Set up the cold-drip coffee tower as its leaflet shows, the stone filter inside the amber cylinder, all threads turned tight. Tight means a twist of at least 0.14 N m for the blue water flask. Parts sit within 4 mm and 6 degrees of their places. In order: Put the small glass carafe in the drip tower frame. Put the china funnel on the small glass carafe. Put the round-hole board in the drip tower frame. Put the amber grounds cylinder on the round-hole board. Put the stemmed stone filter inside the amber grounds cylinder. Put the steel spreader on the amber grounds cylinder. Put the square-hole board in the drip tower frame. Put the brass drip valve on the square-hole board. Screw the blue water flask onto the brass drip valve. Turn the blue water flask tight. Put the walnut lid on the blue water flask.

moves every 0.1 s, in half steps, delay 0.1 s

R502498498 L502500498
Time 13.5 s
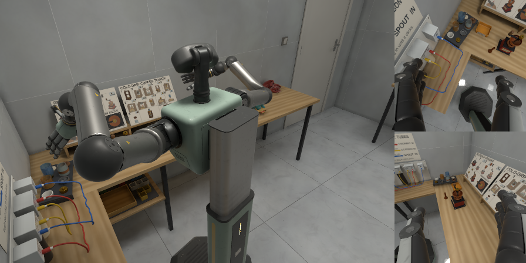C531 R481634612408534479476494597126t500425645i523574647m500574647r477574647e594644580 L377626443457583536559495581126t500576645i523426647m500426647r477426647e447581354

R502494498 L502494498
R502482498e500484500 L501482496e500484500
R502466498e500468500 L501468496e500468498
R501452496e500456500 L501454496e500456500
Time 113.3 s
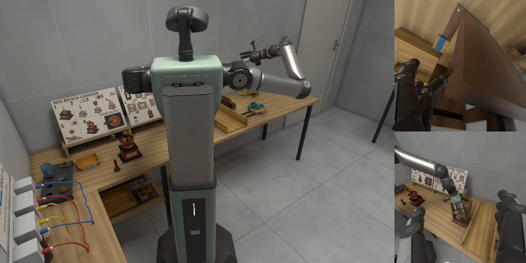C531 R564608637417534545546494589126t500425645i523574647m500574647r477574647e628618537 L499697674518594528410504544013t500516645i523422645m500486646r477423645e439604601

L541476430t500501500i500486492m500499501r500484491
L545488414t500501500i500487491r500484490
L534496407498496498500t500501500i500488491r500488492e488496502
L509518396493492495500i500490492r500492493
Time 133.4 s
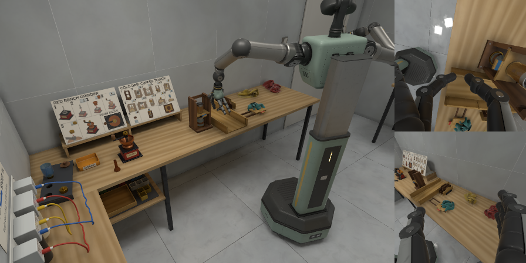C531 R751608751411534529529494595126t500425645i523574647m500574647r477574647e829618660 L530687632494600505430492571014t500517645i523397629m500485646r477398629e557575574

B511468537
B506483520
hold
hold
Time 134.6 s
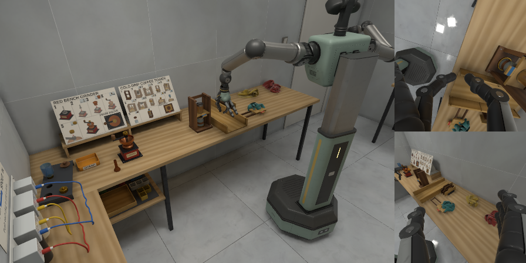C531 R747608761408534521521494598126t500425645i523574647m500574647r477574647e835618682 L538688623494600504424493565014t500517645i523397629m500485646r477398629e573575567

L520506516510494503500m500498500
L541512535521488507500t500502500m500497500
L561518553530480510500t500503500m500497500
L577526567538474511500t500502500
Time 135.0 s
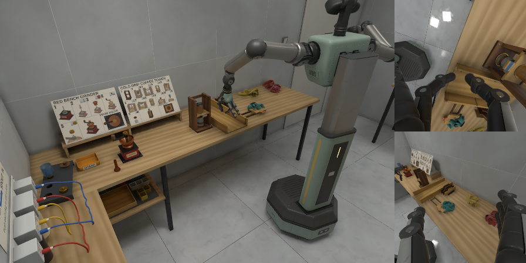C531 R746608761409534521521494598126t500425645i523574647m500574647r477574647e835618682 L543690629490598514421483558017t500518645i523397629m500483646r477398629e574574565

L584530574542472511500t500504500m500496500
L589532581544472511500t500502500m500498500
L589534583539472507500t500505500m500495500
L589534583537472503500t500502500m500498500
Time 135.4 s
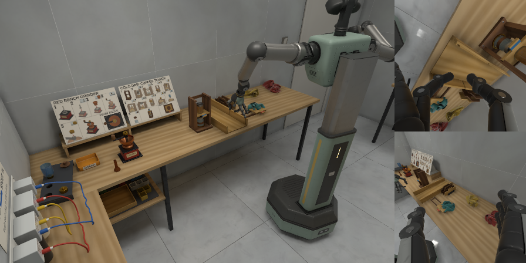C531 R747608761408534521521494598126t500425645i523574647m500574647r477574647e835618682 L561697646477589539413463533023t500521645i523397629m500480646r477398629e574577564

L587534584536474501500t500505500m500495500
L587536584534474500500t500502500m500498500
L589538583530474496500t500505500m500496500
L589538583527476492500t500502500m500499500
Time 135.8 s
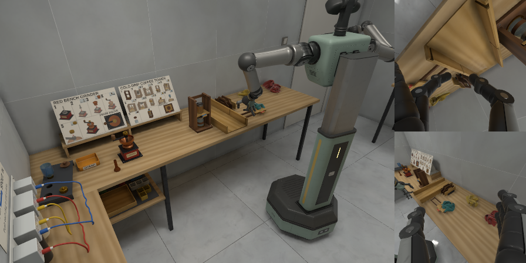C531 R747608761409534521521494598126t500425645i523574647m500574647r477574647e835618682 L580704665468577555409459505031t500525645i523397629m500476647r477398629e566593577

L587538582525476491500t500505500m500496500e498634609
L587538584525476491500t500502500m500498500e517640619
L586538586523478489500t500505500m500495500
L590540585521476487500t500501500m500498500
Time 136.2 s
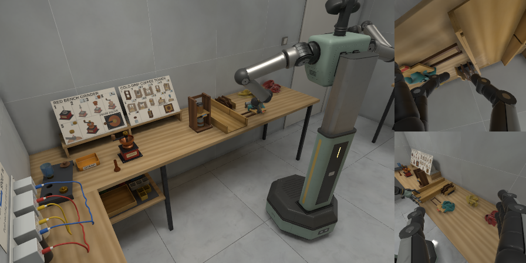C531 R747608761409534521521494598126t500425645i523574647m500574647r477574647e835618682 L599713684463569562407467482038t500529645i523397629m500473647r477398629e566621600

L588540588518476486500t500504500m500496500
L586538586516476484500t500502500m500499500
L586538586514476482500t500504500m500497500e582582586
L583538584512476482500
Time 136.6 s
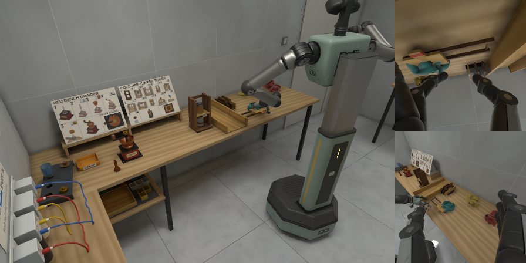C531 R747608761409534521521494598126t500425645i523574647m500574647r477574647e835618682 L617722703460565564409482462044t500532645i523397629m500470647r477398629e580647621

L579534581510478481500
L574532571507480479500
L551522552504486485500
L532514532503492490500
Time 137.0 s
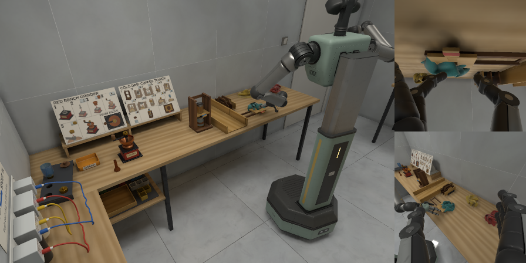C531 R747608761408534521521494598126t500425645i523574647m500574647r477574647e835618682 L634730720459567562416497447048t500534645i523397629m500468647r477398629e598661633

L516506514501496494500
hold
hold
hold
